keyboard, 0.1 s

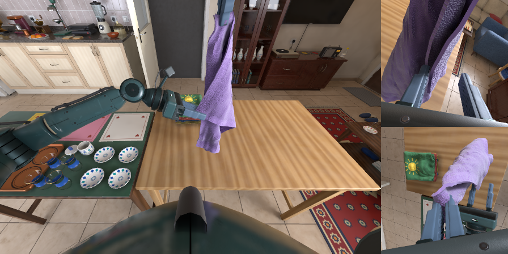R 74 50 404, -1 94 34, 32 33 -89, 5. L 31 292 358, 91 42 7, 18 -22 -96, 42. Base. Head 0 45. Camera 1429, 0 71 71, 100 0 0

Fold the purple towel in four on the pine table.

R> x5
